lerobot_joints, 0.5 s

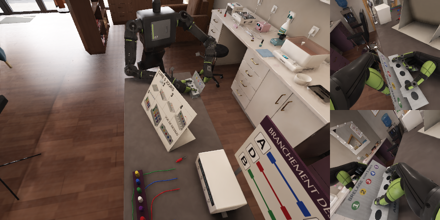R joints 31 21 -57 89 -8 -15 129, 544 71 48, 20 96 -21, 98 -21 -1, 63, tips 15 -7 123, 16 97 126, 6 44 74, -10 40 66, -22 39 60. L joints 49 38 -47 96 56 -64 38, 555 122 73, -8 -36 -93, -98 20 0, 66, tips 15 12 123, 15 -95 126, 6 -44 74, -10 -40 66, -21 -39 60. Torso joints 441. Base. Camera 1287 -508 842, -59 27 -76, 42 91 0
{"right_j1.pos": 31.4, "right_j2.pos": 21.1, "right_j3.pos": -57.2, "right_j4.pos": 89.4, "right_j5.pos": -8.0, "right_j6.pos": -15.0, "right_j7.pos": 129.1, "right_grip.pos": 65, "right_thumb_x.pos": 15.1, "right_thumb_y.pos": -7.1, "right_thumb_z.pos": 123.3, "right_index_x.pos": 15.7, "right_index_y.pos": 97.3, "right_index_z.pos": 125.5, "right_middle_x.pos": 6.0, "right_middle_y.pos": 43.9, "right_middle_z.pos": 74.4, "right_ring_x.pos": -9.5, "right_ring_y.pos": 40.0, "right_ring_z.pos": 66.0, "right_little_x.pos": -21.6, "right_little_y.pos": 39.4, "right_little_z.pos": 59.6, "left_j1.pos": 49.3, "left_j2.pos": 37.9, "left_j3.pos": -47.3, "left_j4.pos": 96.2, "left_j5.pos": 56.1, "left_j6.pos": -64.2, "left_j7.pos": 38.2, "left_grip.pos": 69, "left_thumb_x.pos": 15.1, "left_thumb_y.pos": 11.8, "left_thumb_z.pos": 123.1, "left_index_x.pos": 15.5, "left_index_y.pos": -95.0, "left_index_z.pos": 126.0, "left_middle_x.pos": 6.1, "left_middle_y.pos": -43.6, "left_middle_z.pos": 74.1, "left_ring_x.pos": -9.6, "left_ring_y.pos": -40.2, "left_ring_z.pos": 65.7, "left_little_x.pos": -21.2, "left_little_y.pos": -39.1, "left_little_z.pos": 59.8, "t1.pos": 440.7, "forward.pos": 0.0, "left.pos": 0.0, "turn_left.pos": 0.0}

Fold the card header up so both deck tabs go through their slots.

{"right_j1.pos": 31.4, "right_j2.pos": 21.0, "right_j3.pos": -57.2, "right_j4.pos": 89.1, "right_j5.pos": -8.0, "right_j6.pos": -14.9, "right_j7.pos": 129.1, "right_grip.pos": 65, "right_thumb_x.pos": 13.1, "right_thumb_y.pos": -7.1, "right_thumb_z.pos": 122.8, "right_index_x.pos": 14.2, "right_index_y.pos": 97.1, "right_index_z.pos": 125.7, "right_middle_x.pos": 6.0, "right_middle_y.pos": 42.9, "right_middle_z.pos": 74.4, "right_ring_x.pos": -10.5, "right_ring_y.pos": 40.0, "right_ring_z.pos": 65.9, "right_little_x.pos": -21.6, "right_little_y.pos": 39.4, "right_little_z.pos": 59.5, "left_j1.pos": 49.4, "left_j2.pos": 37.9, "left_j3.pos": -47.4, "left_j4.pos": 96.2, "left_j5.pos": 56.1, "left_j6.pos": -64.3, "left_j7.pos": 38.1, "left_grip.pos": 69, "left_thumb_x.pos": 15.1, "left_thumb_y.pos": 11.9, "left_thumb_z.pos": 123.2, "left_index_x.pos": 16.5, "left_index_y.pos": -95.6, "left_index_z.pos": 126.1, "left_middle_x.pos": 6.1, "left_middle_y.pos": -43.5, "left_middle_z.pos": 74.1, "left_ring_x.pos": -9.7, "left_ring_y.pos": -40.2, "left_ring_z.pos": 65.7, "left_little_x.pos": -21.0, "left_little_y.pos": -39.1, "left_little_z.pos": 59.8, "t1.pos": 440.7, "forward.pos": 0.1, "left.pos": -0.1, "turn_left.pos": 0.0}
